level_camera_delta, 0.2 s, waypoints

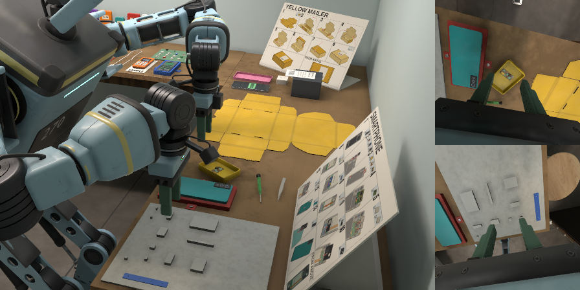R -70 537 747, 0 100 1, -24 1 -97, 44. L -11 556 1093, 2 100 -2, 25 2 97, 50. Base. Camera 676, 2 48 88, 100 -4 0

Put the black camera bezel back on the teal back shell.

R500500500500500500500 L479477542501500501500 B500500500
